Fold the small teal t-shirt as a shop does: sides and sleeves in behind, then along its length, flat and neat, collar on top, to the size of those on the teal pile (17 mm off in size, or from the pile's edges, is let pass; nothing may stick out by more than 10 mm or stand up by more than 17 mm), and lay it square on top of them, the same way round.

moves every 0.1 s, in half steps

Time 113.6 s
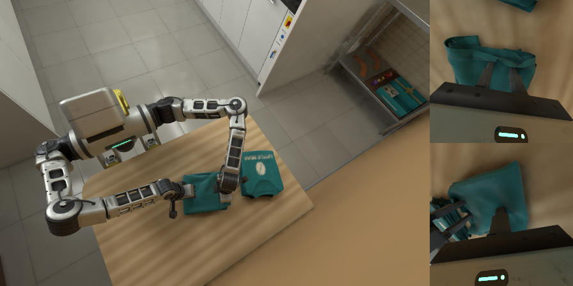C564 R512734291550587506414550488000e422661262 L542734295500600500513500401035e549669366

L518500503
L516500504
L516500502
L518500501
L518502501
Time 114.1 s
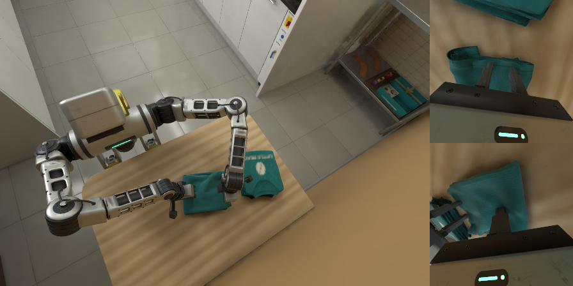C564 R513734291550587506414550488000e422661262 L546734295500600500513500401035e550670367

L514502502
L508500502
hold
hold
hold
L508500500
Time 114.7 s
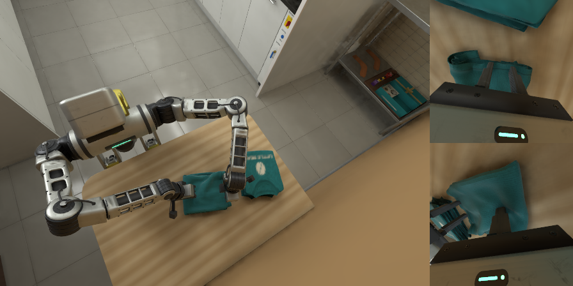C564 R513734291550587506414550488000e422661262 L548734296500600500513500401035e550670367

L518500501
L520502503
L520502503
L520500501500500498500
L520498501
